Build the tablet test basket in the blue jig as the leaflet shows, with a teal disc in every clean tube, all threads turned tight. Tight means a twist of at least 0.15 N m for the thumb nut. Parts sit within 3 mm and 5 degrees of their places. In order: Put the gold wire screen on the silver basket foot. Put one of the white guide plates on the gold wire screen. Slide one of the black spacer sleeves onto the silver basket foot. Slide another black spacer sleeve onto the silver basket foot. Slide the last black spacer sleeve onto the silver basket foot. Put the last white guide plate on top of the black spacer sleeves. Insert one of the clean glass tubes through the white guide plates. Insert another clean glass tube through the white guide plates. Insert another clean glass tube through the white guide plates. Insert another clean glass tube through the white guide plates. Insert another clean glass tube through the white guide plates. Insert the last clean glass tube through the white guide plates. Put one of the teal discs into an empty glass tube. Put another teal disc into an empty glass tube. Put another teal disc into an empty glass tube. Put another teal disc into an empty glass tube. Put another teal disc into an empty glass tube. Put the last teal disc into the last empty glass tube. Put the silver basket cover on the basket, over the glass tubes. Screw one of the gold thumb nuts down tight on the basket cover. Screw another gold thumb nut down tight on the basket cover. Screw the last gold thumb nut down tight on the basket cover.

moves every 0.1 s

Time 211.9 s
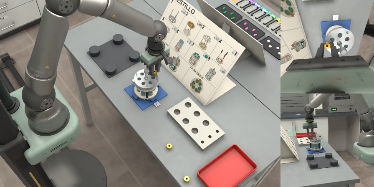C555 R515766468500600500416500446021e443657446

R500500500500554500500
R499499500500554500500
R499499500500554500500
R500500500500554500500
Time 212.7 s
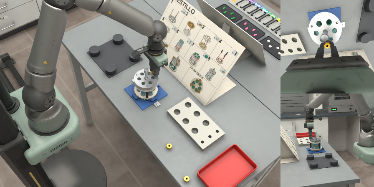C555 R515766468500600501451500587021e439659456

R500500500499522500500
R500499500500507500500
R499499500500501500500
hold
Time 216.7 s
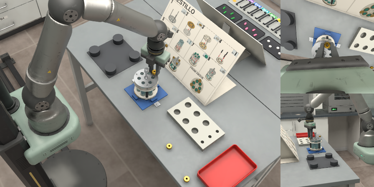C555 R515766468500600500577500436021e447656437

R500500500500555500500
R500500500500555500500
R500500500500555500500
R500500500500555500500
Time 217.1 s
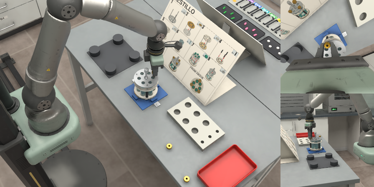C555 R515766468500600500505500400022e445656441

R500500500500555500500
R500500500500555500500
R500500500500555500500
R500500500500555500500
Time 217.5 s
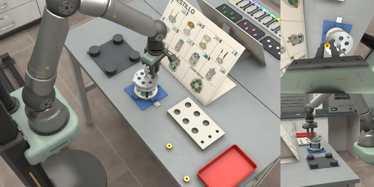C555 R515766468500600500429500430021e444656445

R500500500500555500500
R500500500500555500500
R499500500500554500500
R499500499500555500500
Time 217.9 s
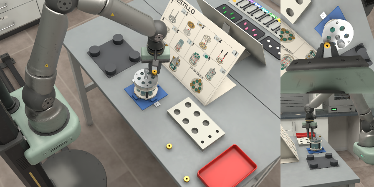C555 R515766468500600501400500505022e442657449

R499500499499555500500
R500501500499555500500
R500501501500554500500
R500500500500548500500
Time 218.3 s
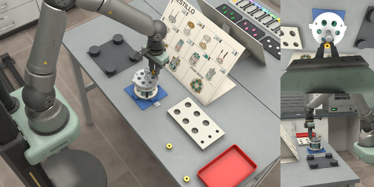C555 R515766468500600500436500577021e440658455

R500500500500539500500
R500500500500523500500
R500500500500508500500
hold
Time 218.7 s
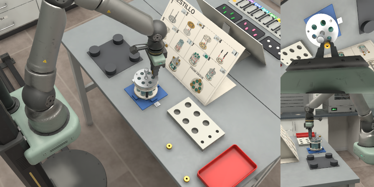C555 R515766468500600500469500595021e439659458

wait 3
R500501500
hold
hold
R500501500500500500510
R500501500500500500505
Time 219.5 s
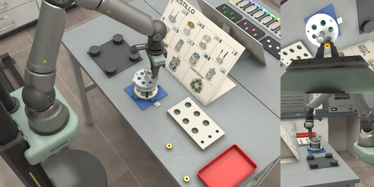C555 R515766468500600500468500595020e439659458

hold
hold
hold
hold
R500501500
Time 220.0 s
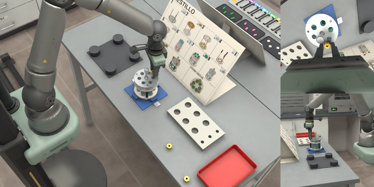C555 R515767468500600500468500595025e439659458

hold
hold
hold
R500491500500499500500
R502482497500496500500
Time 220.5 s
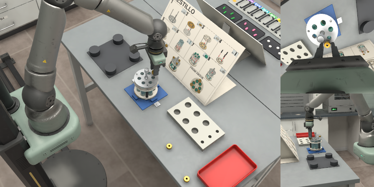C555 R515764468500600500467500594025e438659457

R507481484500480500500
R513487470500464500515
R516497462500455500500
R515505460500451500500
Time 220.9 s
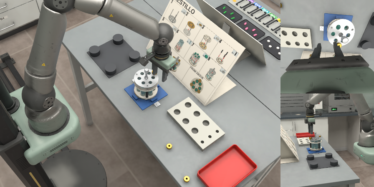C555 R520760454500600500422500562040e441657449

R514511460500450500500
R513513459500450500500
R511513459500450500500
R510513459500450500500
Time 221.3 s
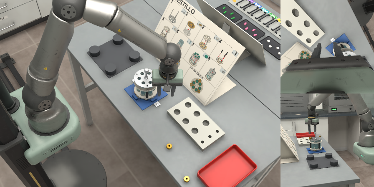C555 R526766436500600500400500490040e449658441

R508513458500449500500
R507513457500449500500
R505513457500449500500
R504514458500450500500
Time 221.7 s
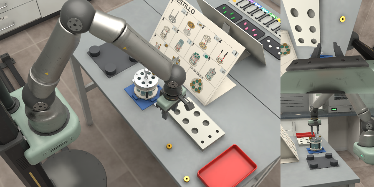C555 R529772417500600500436500423040e456660431

R502515457500450500500
R501517457500450500500
R500522460500453500500
R499526465500460500500
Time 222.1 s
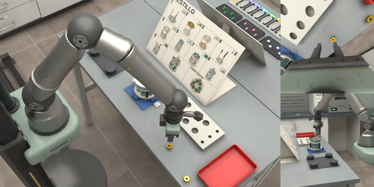C555 R529781399499600500504500400040e462663418

R499524478500474499500
R499519491500488499500
R499510498
hold
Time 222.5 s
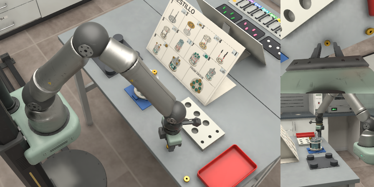C555 R529787395500600500521500402040e467666413

R500500500
hold
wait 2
R500505500
R501510500
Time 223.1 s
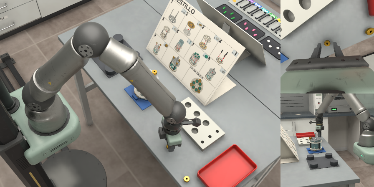C555 R529788395500600500521500402040e467666413

R501511500
R500509500
hold
R500502500
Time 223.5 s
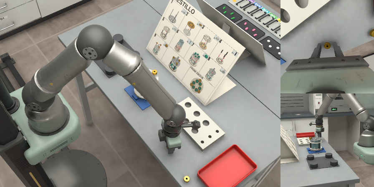C555 R529792395500600500521500402040e469668413

hold
R500500500499500500475
hold
R500500500500500500500
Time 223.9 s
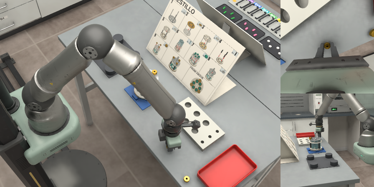C555 R529792395500600500521500402021e469668413

hold
hold
R500500500500500500494
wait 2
R499491500500499500500
R497480503500496500500
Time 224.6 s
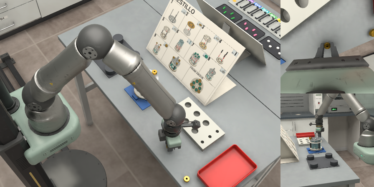C555 R529791394500600500521500402021e468667413

R488472511500483500500
R477468520500470500500
R470470527500460500500
R468475533500453501500
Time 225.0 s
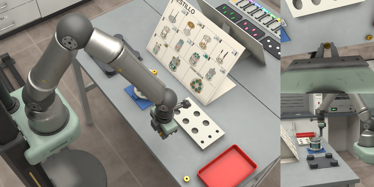C555 R520778403501600500559499419021e454658415

R470480536500450501500
R471481538500449501500
R474482539500449501500
R477482540500449500500
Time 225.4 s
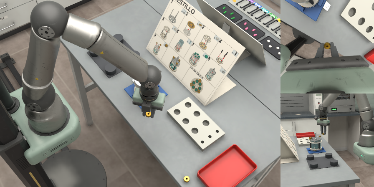C555 R507769419500600499599500485021e439651418

R480482541500449500500
R483482543501450501500
R486482544501450501500
R489482545500449500500
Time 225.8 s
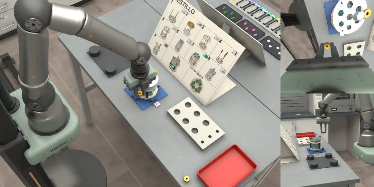C555 R499761438500600500581500559021e428648421

R491484547500449500500
R494488547500450500500
R497499545501453500500
R499510540501459501500
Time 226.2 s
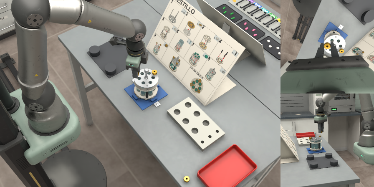C555 R496756459501600500517500599021e428648424

R501517525500475501500
R500517510500491500500
R500510502501498499500
hold
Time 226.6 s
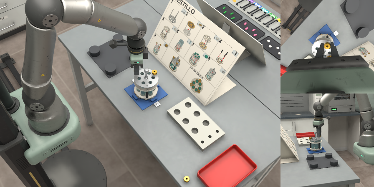C555 R496763466500600500493500600021e435650426

R500500499
hold
hold
R500501500
R500503500
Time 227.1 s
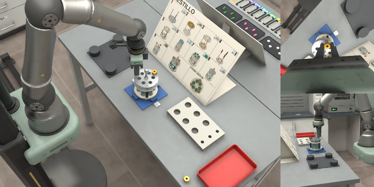C555 R496763465500600500494500600021e435650426

R500505500
R500505501
R500505501
R500505500
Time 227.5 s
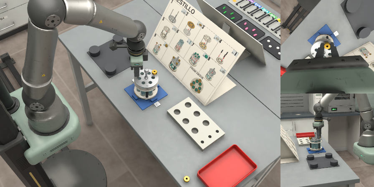C555 R496765466500600500494500600021e437651426

R500504500
R500504500
R500503500500508500500
R500501500500523500500
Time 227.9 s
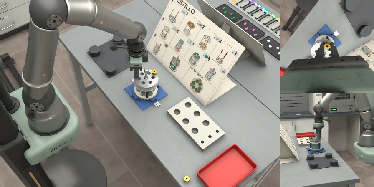C555 R496766466500600500503500600021e438651426

R500501500500536500500
R500501500500545500500
R500501500500550500500
R500501500500551500500
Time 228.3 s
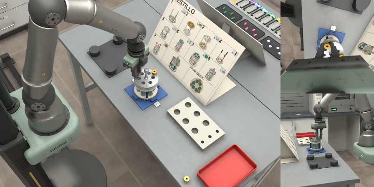C555 R496767466501600500567500575021e437651428

R500501500500551500500
R500501500500551500500
R500501500500551500500
R500501500500552500500
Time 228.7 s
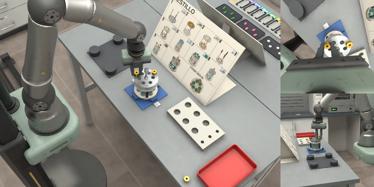C555 R496767466500600500600500506021e436651430

R500501500500552500500
R500501500500551500500
R500501500500551500500
R500501500500551500500
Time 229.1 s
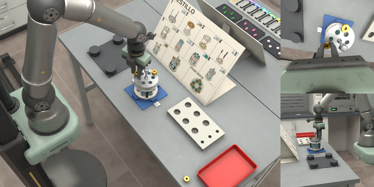C555 R496767466500600500575500434021e435651432

R500501500500552500500
R500501500500552500500
R500501500500551500500
R500501500500551500500
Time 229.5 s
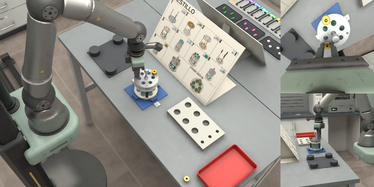C555 R496767466500600500507500400021e434651433

R500501500500551500500
R500501500500551500500
R500501500500551500500
R500501500500551500500
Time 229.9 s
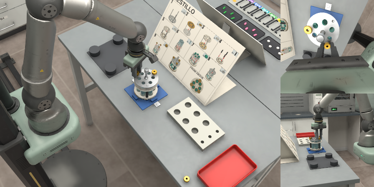C555 R496767466500600500434500425021e433651435

R500501500500551500500
R500501500500551500500
R500501500500551500500
R500501500500551500500
